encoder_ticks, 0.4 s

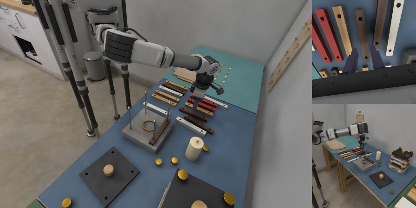R joints 24 104 -106 100 -79 72 48, 712 204 80, 0 0 -100, 41 -91 0, 30. Torso joints 653. Base. Camera 985 -347 613, -52 51 -69, 66 75 6
2325,3226,840,3190,1151,2867,2596,30,653,0,0,2048

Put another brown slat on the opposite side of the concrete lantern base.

2307,3203,810,3177,1128,2843,2664,30,653,0,0,2048
